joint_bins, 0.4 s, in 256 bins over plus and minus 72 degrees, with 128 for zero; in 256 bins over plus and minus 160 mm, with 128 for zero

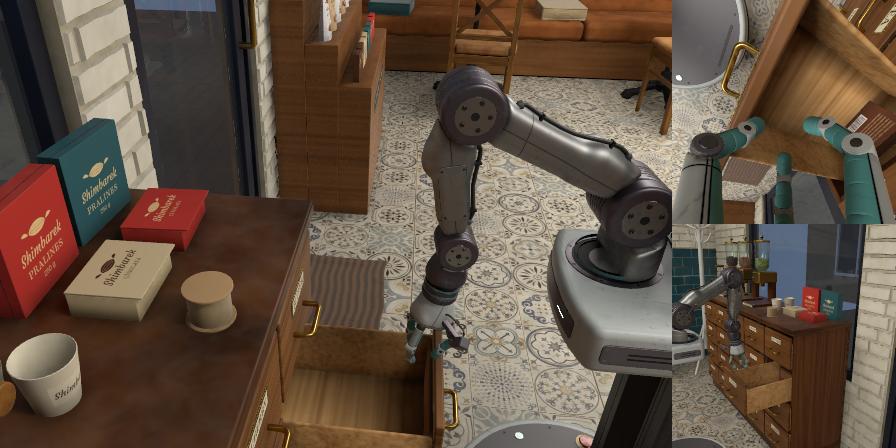R joints -6 53 136 -19 6, 349 31 702, 17 2 -99, 99 0 17, 40, tips 0 -27 123, 23 14 123, -23 14 123. Torso joints 553. Camera 393 820 1447, 11 -84 -53, -99 -13 0

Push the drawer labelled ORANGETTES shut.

123 150 144 102 133 87 128 128 128 128 128 128 128 128 128 128
